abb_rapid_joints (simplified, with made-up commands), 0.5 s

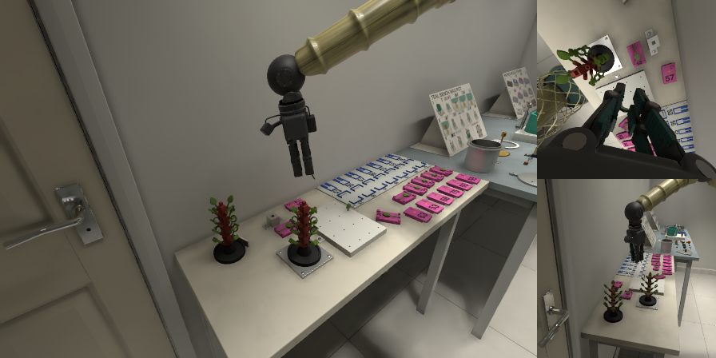R joints 120 3 42 73 -42 -72 -3, 840 42 219, -11 -11 -99, 73 -68 0, 16. Torso joints 659. Camera 400 473 506, 72 -52 -46, -61 -79 -7
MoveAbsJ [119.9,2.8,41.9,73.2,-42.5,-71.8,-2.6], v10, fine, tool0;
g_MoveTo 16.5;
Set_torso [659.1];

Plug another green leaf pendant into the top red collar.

MoveAbsJ [114.0,-5.5,38.3,55.6,-24.0,-83.4,34.0], v150, fine, tool0;
g_MoveTo 0.0;
Set_torso [660.3];
